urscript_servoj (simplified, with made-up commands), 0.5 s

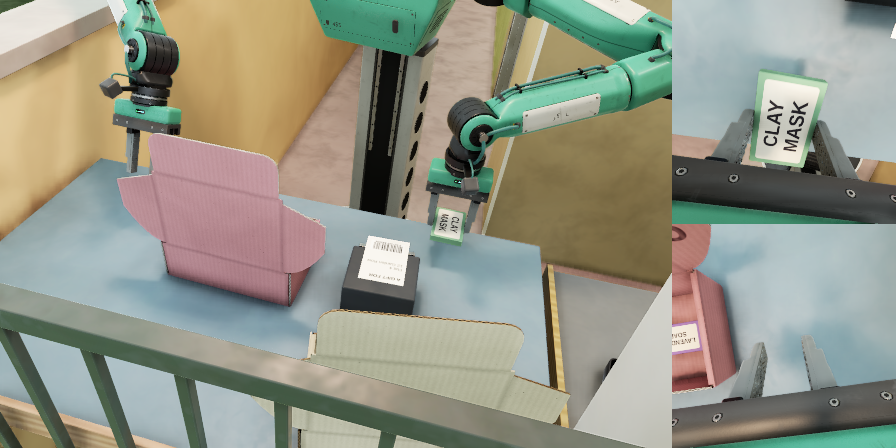R joints 102 38 -125 100 69 -47 63, 670 -202 914, 41 7 -91, 18 -98 1, 36. L joints 66 69 -90 121 70 -76 66, 443 339 854, 0 0 -100, 19 -98 0, 59. Torso joints 667. Base. Camera 1261 472 1461, -71 -32 -62, -45 89 6
right: servoj([1.7763, 0.6620, -2.1840, 1.7489, 1.2124, -0.8213, 1.0984])
right: rq_move(172)
left: servoj([1.1477, 1.2104, -1.5634, 2.1203, 1.2270, -1.3208, 1.1438])
left: rq_move(118)
set_torso([0.667])
set_base([0.000, 0.000, 0.0000])

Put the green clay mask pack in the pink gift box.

right: servoj([1.7776, 0.6624, -2.1836, 1.7493, 1.2143, -0.8221, 1.0971])
left: servoj([1.2830, 1.0249, -1.5088, 2.0606, 1.3479, -1.4797, 1.2309])
left: rq_move(123)
set_torso([0.666])
set_base([0.000, 0.000, 0.0002])
